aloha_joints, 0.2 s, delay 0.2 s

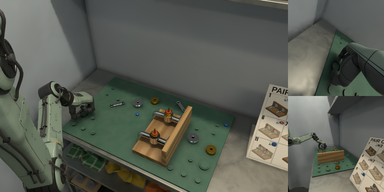R joints -51 -1 103 -28 -78 51, 434 310 17, 0 0 -100, 100 0 0, 19, tips 22 29 129, 23 82 130, 8 52 85, -13 48 75. Torso joints 755. Base. Camera 7 -443 841, 56 49 -66, 64 -77 -3
[-0.896, -0.021, 1.802, -0.497, -1.364, 0.891, 0.16, 0.022, 0.029, 0.129, 0.023, 0.082, 0.130, 0.008, 0.052, 0.085, -0.013, 0.048, 0.075, 0.755, 0.000, 0.000, 0.000]

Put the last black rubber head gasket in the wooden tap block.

[-0.896, -0.018, 1.834, -0.494, -1.395, 0.874, 0.03, 0.023, 0.033, 0.128, 0.024, 0.077, 0.129, 0.008, 0.052, 0.079, -0.013, 0.049, 0.071, 0.755, 0.000, 0.000, 0.000]
